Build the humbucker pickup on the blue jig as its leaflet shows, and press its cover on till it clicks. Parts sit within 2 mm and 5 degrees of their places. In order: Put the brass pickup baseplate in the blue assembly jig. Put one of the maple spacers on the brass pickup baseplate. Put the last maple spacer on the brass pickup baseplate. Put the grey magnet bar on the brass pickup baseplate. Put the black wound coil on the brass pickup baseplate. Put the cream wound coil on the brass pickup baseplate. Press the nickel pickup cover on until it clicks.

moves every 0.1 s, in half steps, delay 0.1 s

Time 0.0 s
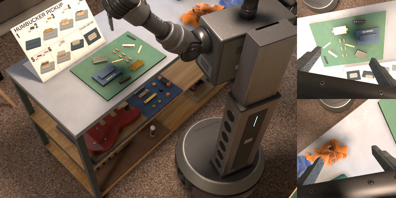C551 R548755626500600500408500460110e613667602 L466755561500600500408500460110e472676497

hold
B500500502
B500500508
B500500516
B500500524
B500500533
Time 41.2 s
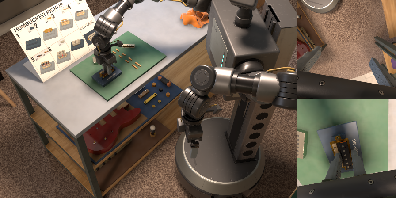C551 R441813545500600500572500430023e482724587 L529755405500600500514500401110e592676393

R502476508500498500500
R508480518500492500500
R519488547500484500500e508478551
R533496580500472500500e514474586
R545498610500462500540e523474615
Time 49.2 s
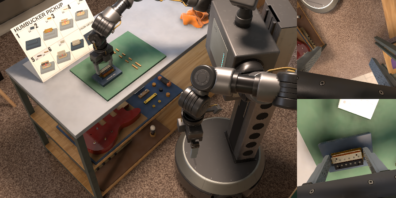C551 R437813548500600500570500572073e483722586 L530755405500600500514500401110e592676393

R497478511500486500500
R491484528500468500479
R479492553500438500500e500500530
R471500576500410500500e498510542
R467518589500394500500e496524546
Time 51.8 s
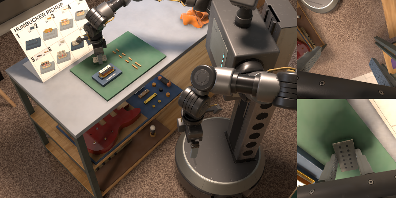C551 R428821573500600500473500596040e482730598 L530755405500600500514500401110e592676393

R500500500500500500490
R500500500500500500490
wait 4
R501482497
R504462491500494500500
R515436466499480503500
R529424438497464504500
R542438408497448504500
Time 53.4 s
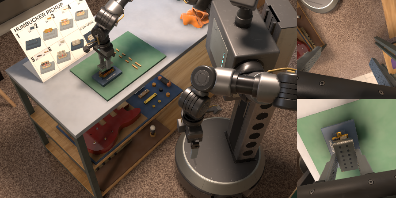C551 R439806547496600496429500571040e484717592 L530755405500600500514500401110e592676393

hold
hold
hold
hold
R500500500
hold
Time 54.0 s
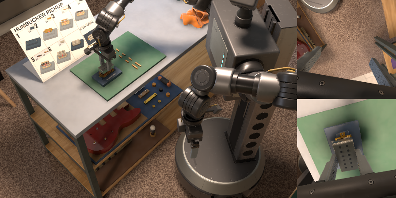C551 R440808546496600496428500569040e484717591 L530755405500600500514500401110e592676393

hold
R500504500
R500506500
R497506499
R496504497
R498506497501500497500
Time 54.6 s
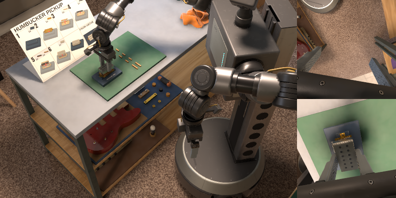C551 R440809546496600496428500570040e484718591 L530755405500600500514500401110e592676393

R499508498504500495500
R500508500506500494500
R501508502506500494500
R501506502
hold
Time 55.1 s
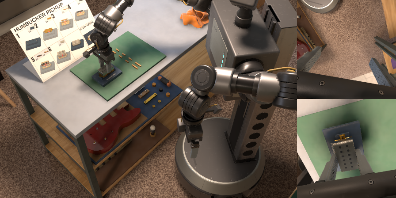C551 R439811546500600499428500570040e483720586 L530755405500600500514500401110e592676393

hold
hold
hold
R500506500
R500514500
R500518500
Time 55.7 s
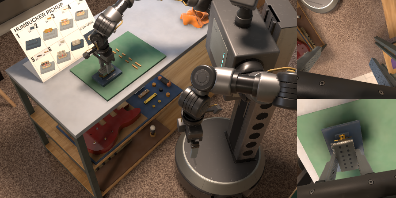C551 R439812546500600500428500570040e483720586 L530755405500600500514500401110e592676393

R500518500
R500522500
R500526500
hold
L496500500
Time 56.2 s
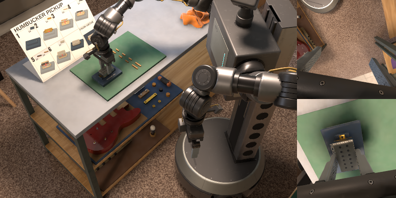C551 R439813546500600500428500570040e483722585 L530755405500600500514500401110e592676393

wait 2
R500512500
R500504500502498499517
R500502500
hold
R501500502 L500500500
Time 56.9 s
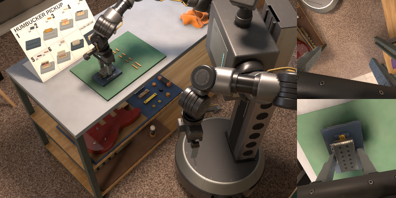C551 R439813546500600500428500569055e483721585 L530755405500600500514500401110e592676393

R501494502
R499482503
R500466500
R500438500
R500416500e519442494
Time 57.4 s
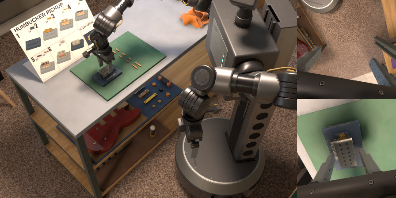C551 R439809546500600500428500569057e484719585 L529755405500600500514500401110e592676393

R500406500
R502414499
R500436500
R500462500
R500484500499500498500
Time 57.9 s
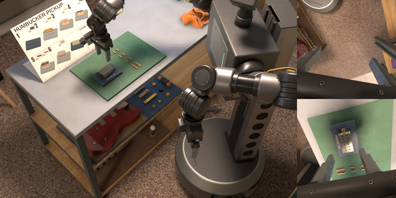C551 R439789546500600500428499569057e488706584 L530755405500600500514500401110e592676393

hold
hold
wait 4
R503502501
hold
hold
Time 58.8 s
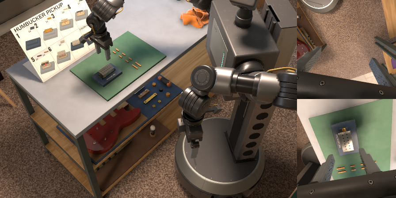C551 R440788546500600500428500569057e489705583 L530755405500600500514500401110e592676393

hold
hold
hold
hold
hold
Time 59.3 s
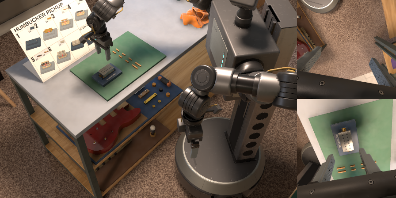C551 R440788546500600500428500569057e489705584 L530755405500600500514500401110e592676393

hold
hold
hold
hold
hold
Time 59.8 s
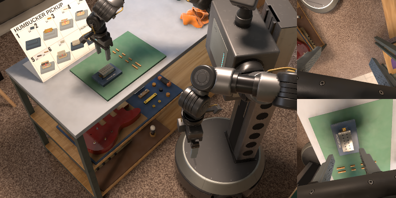C551 R440788546500600500428500569057e489705584 L530755405500600500514500401110e592676393

done
